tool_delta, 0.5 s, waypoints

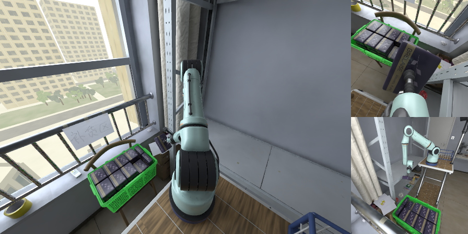R -84 613 614, -70 63 34, 17 -31 93, 0. Camera 1492, 0 55 84, 100 0 0

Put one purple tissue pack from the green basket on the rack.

R389566357478487486500
